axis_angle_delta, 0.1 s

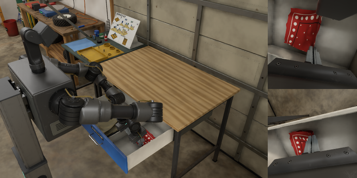R 486 -199 63, 24 -5 -97, -97 0 -24, 2. L 487 -80 63, 23 -20 -95, -97 1 -24, 2. Base. Camera -201 -1025 1226, 51 65 -56, 78 -63 -3

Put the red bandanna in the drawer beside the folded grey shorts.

right position: -0.8 0.0 -0.5; rotation: -0.19 0.88 -0.44 1.1; gripper: 0.2
left position: -0.8 0.0 -0.6; rotation: -0.20 0.98 0.04 0.6; gripper: 0.1
base: 0.0 0.0 0.0
